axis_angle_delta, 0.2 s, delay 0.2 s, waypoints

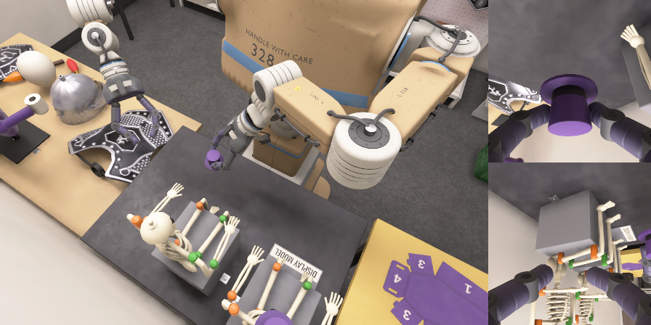R 381 -241 251, 41 65 -64, -85 53 0, 28, tips 0 -22 146, 0 22 146. L 310 -83 183, 36 -46 -81, 75 66 -3, 28, tips 0 23 146, 0 -22 146. Base. Camera 610 195 832, -43 -27 -86, -52 85 0

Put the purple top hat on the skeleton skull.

right position: -0.1 0.0 -0.1; gripper: 2.7; thumb: 0.0 0.0 0.0; index: 0.0 0.0 0.0
left position: 4.2 3.2 6.9; rotation: 0.88 0.45 0.12 17.6; gripper: 1.3; thumb: 0.0 -1.1 -0.4; index: 0.0 1.4 -0.5
base: 0.1 0.0 0.0
